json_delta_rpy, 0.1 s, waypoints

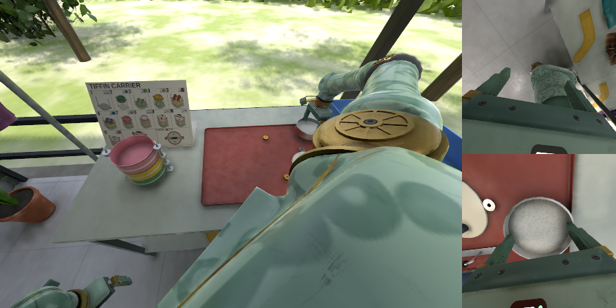R 189 -770 867, 0 1 -100, 76 -65 -1, 106. L 343 217 769, 0 0 -100, 0 -100 0, 110. Base. Head -50 52. Camera 108 -59 1386, 40 -47 -78, -76 -65 0

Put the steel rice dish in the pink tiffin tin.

{"right": {"position": {"x": 21.0, "y": 29.3, "z": 17.5}, "rotation": {"roll": 0.2, "pitch": 0.1, "yaw": 0.0}, "grip": 0.98}, "left": {"position": {"x": -0.1, "y": 0.5, "z": 0.2}}, "base": {"forward": -0.5, "left": -0.4, "turn_left": 0.0}}
